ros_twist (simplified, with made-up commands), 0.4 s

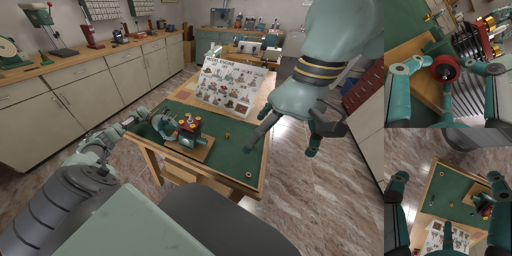R 383 -4 292, 0 0 -100, 0 100 0, 142, tips 0 -82 147, 71 41 147, -71 41 147. L 436 356 67, 9 -99 -8, 0 -8 100, 58, tips 0 33 146, 33 -21 146, -32 -21 146. Base. Head 33 44. Camera 94 47 535, 60 39 -70, 55 -84 0

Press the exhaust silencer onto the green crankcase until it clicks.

right_twist: {linear: {x: 0.000, y: 0.000, z: 0.000}, angular: {x: 0.00, y: 0.00, z: 0.00}}
right_gripper: {position: 0.142}
right_thumb: {thumb_x: 0.000, thumb_y: 0.000, thumb_z: 0.000}
right_index: {index_x: 0.000, index_y: 0.000, index_z: 0.000}
right_middle: {middle_x: 0.000, middle_y: 0.000, middle_z: 0.000}
left_twist: {linear: {x: 0.000, y: 0.000, z: 0.000}, angular: {x: 0.00, y: 0.00, z: 0.00}}
left_gripper: {position: 0.068}
left_thumb: {thumb_x: 0.000, thumb_y: 0.015, thumb_z: 0.000}
left_index: {index_x: 0.009, index_y: -0.002, index_z: 0.000}
left_middle: {middle_x: -0.008, middle_y: 0.000, middle_z: 0.000}
cmd_vel: {linear: {x: 0.000, y: 0.000}, angular: {z: 0.000}}
head: {pan: 0.00, tilt: 0.00}
